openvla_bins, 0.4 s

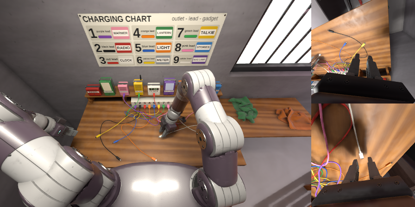R 45 185 806, -31 73 61, 38 68 -63, 29. L -418 142 642, 19 39 90, -87 -35 34, 24. Base. Head 0 52. Camera 1621, 0 -61 -79

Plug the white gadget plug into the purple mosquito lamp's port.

129 138 143 128 127 126 65 128 128 128 128 128 128 64 128 128 128 128 128
